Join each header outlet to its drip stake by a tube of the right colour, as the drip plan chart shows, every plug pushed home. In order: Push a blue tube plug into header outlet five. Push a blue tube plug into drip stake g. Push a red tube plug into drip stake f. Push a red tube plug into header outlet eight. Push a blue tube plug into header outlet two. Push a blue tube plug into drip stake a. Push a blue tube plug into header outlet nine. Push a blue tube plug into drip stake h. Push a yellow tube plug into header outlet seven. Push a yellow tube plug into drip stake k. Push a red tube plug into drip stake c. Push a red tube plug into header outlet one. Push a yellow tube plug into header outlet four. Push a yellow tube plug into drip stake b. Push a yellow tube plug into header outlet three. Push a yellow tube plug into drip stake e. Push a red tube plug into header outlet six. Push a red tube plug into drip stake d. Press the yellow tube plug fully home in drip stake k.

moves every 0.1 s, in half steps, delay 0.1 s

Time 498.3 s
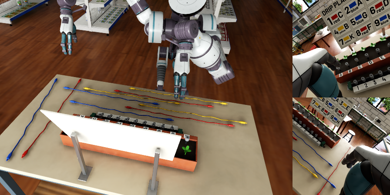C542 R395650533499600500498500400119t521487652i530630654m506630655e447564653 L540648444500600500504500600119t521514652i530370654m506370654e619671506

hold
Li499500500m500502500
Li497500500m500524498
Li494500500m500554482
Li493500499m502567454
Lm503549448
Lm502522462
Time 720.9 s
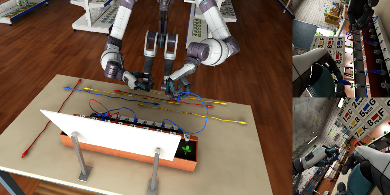C542 R516663466599509504504500400012t524535633i526581635m509554592e446681601 L542656424511573433593516534001t524460632i528434635m509444580e633652548

R486522465499502516500 L536518402504480496500
R485522464499502516500 L533524407504482496500
R488522464500502514500 L525532422501486499500
R488520464500502514500 L516544440501490499500
R488518466499502516500 L509552462
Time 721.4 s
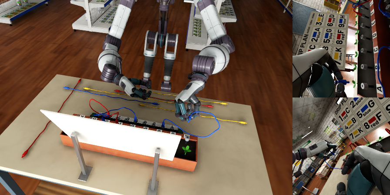C542 R512669456598522503503500400012t524535633i526581635m509554592e445676592 L552662399523576440586513549001t524460632i528434635m509444580e620645537

R489514471499502513500 L499552477
R492514479499502510500 L497542489
R497510486500502506500 L497528494
L500512497
R499500499500502503500
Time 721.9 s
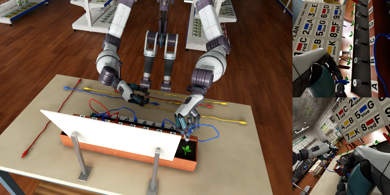C542 R510674449595531502502500400012t524535633i526581635m509554592e445671587 L552674393525576441585512551001t524460632i528434635m509444580e614645536

hold
hold
L499504501497500497500
L497510503496500493500
L499512504494500492500
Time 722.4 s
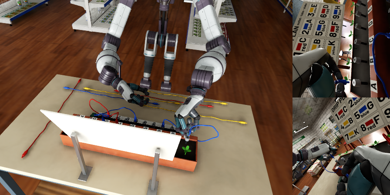C542 R510674449595532502502500400012t524535633i526581635m509554592e445671587 L552675393525576440585512551001t524460632i528434635m509444580e614646536

L499510504496500493500
L500510503
L500510500499500499500
L500508500
L500508500
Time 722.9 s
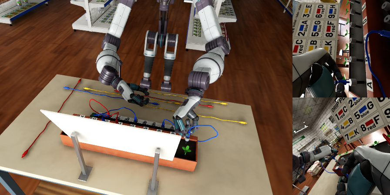C542 R510674449595532501502500400012t524535633i526581635m509554592e445671587 L552677393529572437586509550001t524460632i528434635m509444580e614648538

L500506500
L500508500
hold
hold
hold
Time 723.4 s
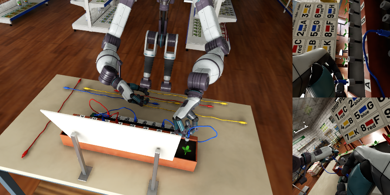C542 R510674449595532501502500400012t524535633i526581635m509554592e445671587 L552679393529572437586509550001t523460632i528433635m509444579e613648538

hold
L501506499
L503510497500500503500
L503512497
L503516497
L501518499
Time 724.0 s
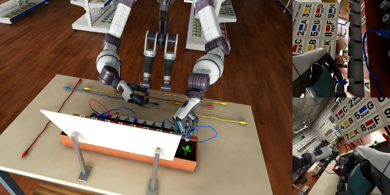C542 R510674449595532501502500400012t524535633i526581635m509554592e445671587 L552679393528573437586511550001t523460632i528433635m509444579e613648538

L501522499
L503524497
L503524497
hold
L501514499
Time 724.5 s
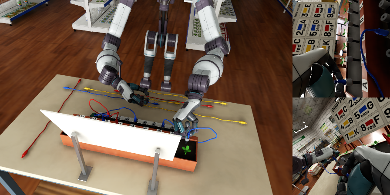C542 R510674449595532501502500400012t524535633i526581635m509554592e445671587 L552681393528573437586511550000t523460632i528433635m509444579e613649538

L501510499
L501504499
L501500499
L500498500
L500498500
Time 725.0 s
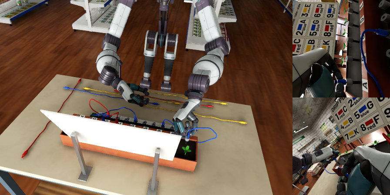C542 R510674449595532502502500400012t524535633i526581635m509554592e445671587 L552681393528573438586510550001t523460632i528434635m509444579e613649538

hold
hold
hold
R487498507500500503500 Li503515492m500500499
R469494515502502507500 Lt502487495i502511493m500501501
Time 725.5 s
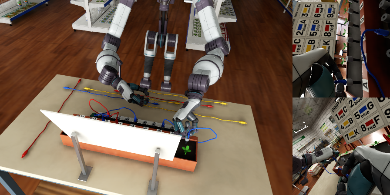C542 R510673449595532501502500400012t524535633i526581635m509554592e444671587 L552681393528573437586510550001t523460632i528433635m509444579e613649538

R444486527503504514500t500504498i500496499m500500499 Lt501495498i500499497m500501506
R426482537505504518500t500501500i500499501m500500501 Lt501503501i499488500m500500509
R411476545505506521500t500502499i500498500m500500501e410476542 L499496504t500505501i498486500m500501510
R405476548505506524500t501507498i501494498m500500497 L496494507t500506502i498486501m500499507
R402474548506506525500t500499500i500499500m500501500 L495488511t500504500i499494500m500500509
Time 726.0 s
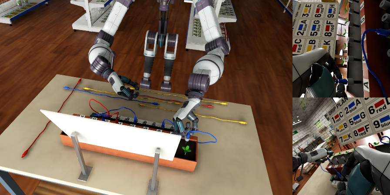C542 R494669456590544499497503400009t524537633i526580635m509554593e429668594 L552680393528573437586511550007t524462633i527424635m509445587e614649538

R404476546506506525500t500502499i500496499m500500499 L492482517t500501500i500499500
R405480545506506525500t499497502i499503502m500500502 L491466524m500501503
R406486546506506525500 L491454533m500500498
R405494548505506524500 L497448547500502500500
R404504549505504524500 L507454562501504499500
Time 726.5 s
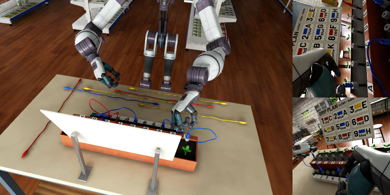C542 R467665468576564495489506401007t524538633i526578635m509554592e408659606 L550672399528573437586511550013t524465633i526418635m509446595e617650540

R404510546506504525500 L522466576503506500500
R405510545505506527500 L532480586503508500500
R406514546505506527500 L536490592504510498500
R406514546506506525500 L532494594503512497500
R405510545506506525500 L509490589503514497500
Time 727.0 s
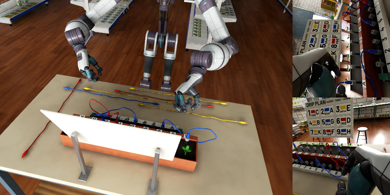C542 R441668481559580494482506402008t524538633i526579636m509554593e393651620 L555664420524573436589509545013t524465633i526418635m509445593e634653549

R404514546506508525500 L485490582504514498500
R404516546506508525500 L457488575506512497500
R404516546506506525500 L435490571506514497500
R403520543506506525500e466458548 L424488568506514497500e479512496
R406526543506506525500 L424488568504514498500
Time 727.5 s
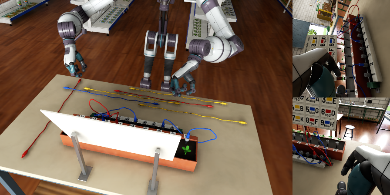C542 R414671493539592495474506404008t524538633i526579636m509554593e382641633 L549660441518573435594507533013t524465633i526419635m509445593e643654556

R410532542505506524500 L422486567503514497500
R415540543505508524500 L425484567503514497500
R413548542505508524500 L424484568504514498500
R415550540505506524500 L424486568504514498500
R419552539503506523500 L422486567504514496500
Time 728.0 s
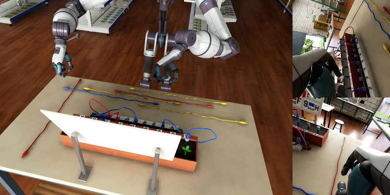C542 R389681505517598497466503406008t524538633i526579636m509554593e376633645 L528656460511575434598504521013t524465633i526419635m509445593e636657554

R424554536505506521500 L424484566503514497500
R441562527503504517500 L429484563504514498500
R461568518502502513500 L436488558504512498500
R483560509 L452492542503510497500
R494542503 L468494528501506499500
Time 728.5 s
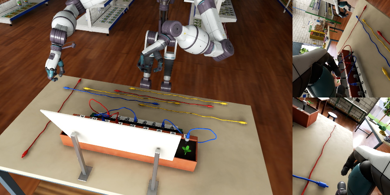C542 R370697513501600500463501407008t524538633i526579636m509554593e375632652 L509652477505576435600501509013t524465633i526419635m509445593e626658550

R500522500 L485496513
L496500504501502501500
hold
hold
hold
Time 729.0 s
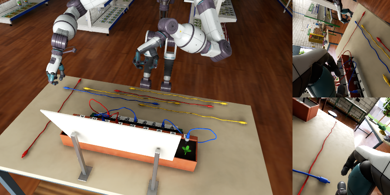C542 R370703513500600500463500407008t524538633i526579636m509554593e377634652 L504651481503576435600500506013t524465633i526419635m509445593e623658549

hold
hold
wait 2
R510508498
R518516495500498500500
R528528494500494500500
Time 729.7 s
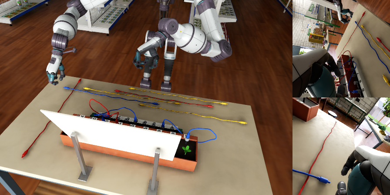C542 R370703513500600500462500407008t524538633i526579636m509554593e377635652 L504651481503576436600501506013t524465633i526419635m509445593e623658549

R532532492500492500500
R528534494500494500500
R518530495500496500500
R508526500e503506497
R503522500
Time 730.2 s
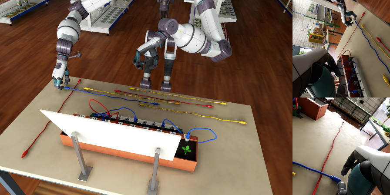C542 R377711511500600500467500405008t524538633i526579636m509554593e379640650 L504652481503576436600500506013t524465633i526419635m509445593e623658549

R500516500
R500512500
hold
Ri500501500
L499502499
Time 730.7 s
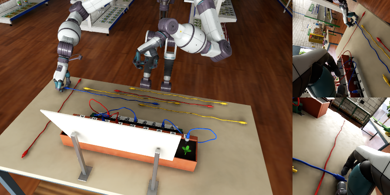C542 R378715511500600500468500405008t524538633i526578635m509554593e380641650 L504651481503576436600501506013t524465633i526419635m509445593e623658549

hold
Rt500503500i500499501
R500504500t500505500i500496501
hold
Rt500504500i500495501
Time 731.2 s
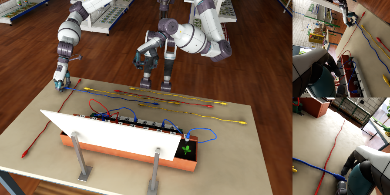C542 R378715511500600500467500405006t524540633i526578635m509554593e380641650 L504652481503576436600501506013t524465633i526419635m509445593e623658549

Ri500495500
Rt500503500
Rt500500499i500499499
Rt501505496i501495497m500500497
Rt502510494i502490495m500499496
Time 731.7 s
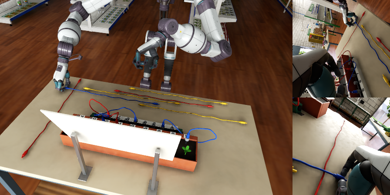C542 R377715511500600500467500405000t524543634i527573635m509554593e380641650 L504652481503576436600501506013t524465633i526419635m509445593e623658549

Rt502512494i502489495
Ri502489495m500500496
Rt502511495i502489495m500500496 L499500501
R501496501m500500496 L494498503
R503486500t502512495m500500496 L486494506
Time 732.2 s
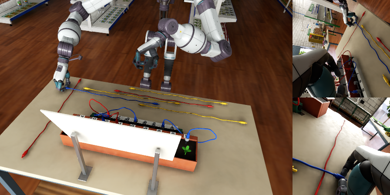C542 R378715511500600500467500405000t524545632i527571634m509554587e380641650 L504652481503576436600501506013t524465633i526419635m509445593e623658549

R510468496498498496500 L473488511
R518452492498498490500i502489495m500500496 L465484516
R530444492498496482500 L459482519
R539442488497494475500m500501497 L457480519
R544444486495494468500 L454482520
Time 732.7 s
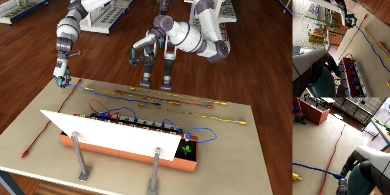C542 R382706510507600499469501405000t524545632i527571635m509554581e378638650 L497648484503576436600501506013t524465633i526419635m509445593e616658546

R544446486495494462500 L455482518
R542448485496492460500 L455480518
R542448485495492462500 L455480521
R545452485493492461500 L455482521
R548454485495494459500 L457480519
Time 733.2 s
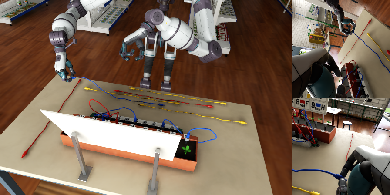C542 R395691506538593496476506403000t524545632i527571635m509555579e377636648 L485643489503577436600500506013t524465633i526419635m509445593e604657542

R552456483495494459500 L455480521
R556460482495492462500 L454482520
R559466482495492462500 L455480518
R562468479495494462500 L457480519
R565470479495494462500 L455482521
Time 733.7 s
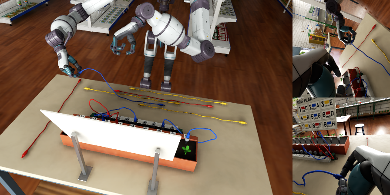C542 R411679502568574496485508401000t524545632i527571635m509555579e382643644 L473638494503576436600500506013t524465633i526419635m509445593e591655539

R566470480493492461500 L457484517
R566470480493492461500e535542472 L459488511
R566470480495492462500 L466498504
R566470480495494462500 L473508494
R567472479495494462500 L477516486
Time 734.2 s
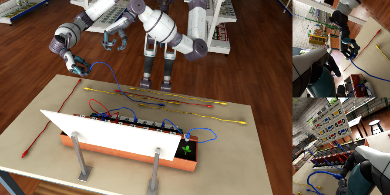C542 R429669497589546498495507400000t524545632i527571635m509555579e390654637 L462635498503577436600500506013t524465633i526419635m509445593e580652538

R567470479495492462500 L478520482
R567470479495492462500 L480520481
R565474479495494465500 L480522481
R559476482495494468500 L480522484
R545480488497496475500 L480520484
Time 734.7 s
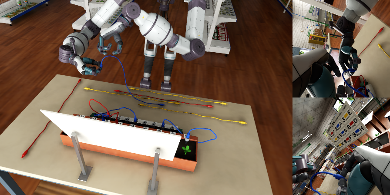C542 R448660491599514503503503400000t524545632i527571635m509555579e404667628 L456640493504577436600500506013t524465633i526419635m509445593e576653538

R530488492498498482500 L481518485
R514494497 L486512489
L491508492
L496504496
L500502500
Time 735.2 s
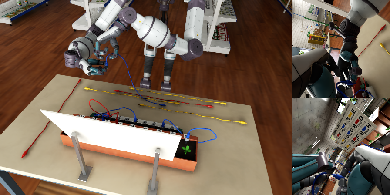C542 R455656489600500505505500400000t524545632i527571635m509555579e411672625 L451644490503577436600500506013t524465633i526419635m509445593e574653539

hold
hold
hold
Rt502511495i502488493m500501499
hold
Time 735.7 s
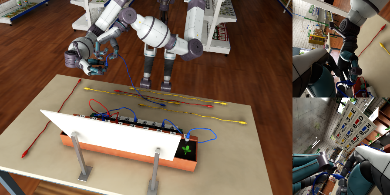C542 R455656490600500505505500400000t524545632i527571635m509555579e411672625 L451644490503577436600501506013t524465633i526419635m509445593e574653539

hold
hold
hold
hold
hold
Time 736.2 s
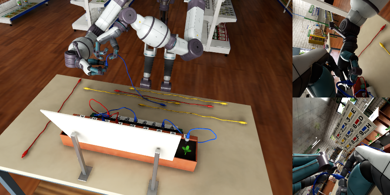C542 R455656490600500505505500400000t524545632i527571634m509556579e411672625 L451644490503577436600501506013t524465633i526419635m509445593e574653539

hold
hold
hold
hold
hold
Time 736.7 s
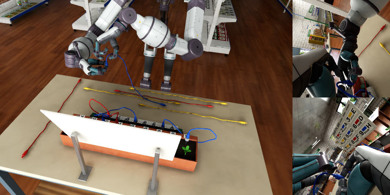C542 R455656490600500505505500400000t524545632i527571634m509556579e411672625 L451644490503577436600501506013t524465633i526419635m509445593e574653539

hold
hold
hold
hold
hold
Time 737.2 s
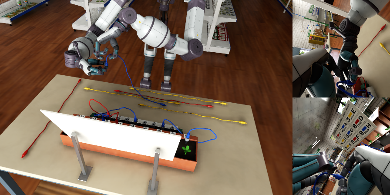C542 R455656490600500505505500400000t524545632i527571634m509556579e411672625 L451644490503577436600501506013t524465633i526419635m509445593e574653539

hold
hold
hold
hold
hold
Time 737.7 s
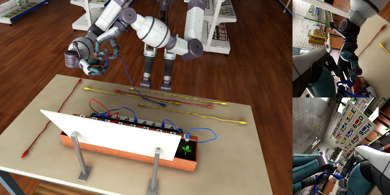C542 R455656490600500505505500400000t524545632i527571634m509556579e411672625 L451644490503577436600501506013t524465633i526419635m509445593e574653539

L500508497496500502500
L498518496490500504500
L498530493483502509500
L498534490479504510500
L498530490482502510500
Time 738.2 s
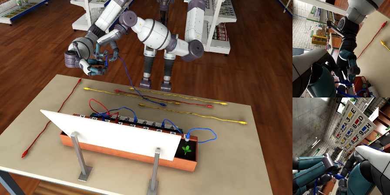C542 R455656490600500505505500400000t524545632i527571634m509556579e411672625 L451647488501572431600504505013t524465633i526419635m509445593e577656541

L498522493487502507500
L499514499493502504500
Lm500501500
hold
Lm499501501
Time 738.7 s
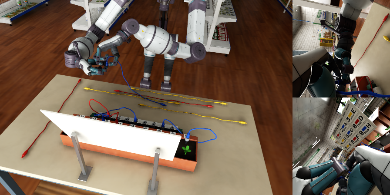C542 R455656490600500505505500400000t524545632i527571634m509556579e411672625 L450652487496565424599510503013t524465633i526419635m509445593e581661545

hold
hold
hold
Lt500499500i500501500
Lt500496500i500504501m501500500
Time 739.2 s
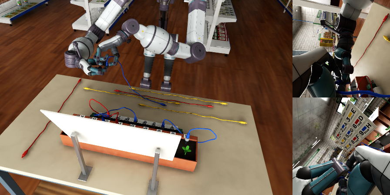C542 R455656490600500505505500400000t524545632i527571634m509556579e411672625 L450652487496565424599510503012t524465633i526419635m508446593e581661545

hold
Lt500496500i500505500
Lt500502500i501506500
Li501506500
Li501505500
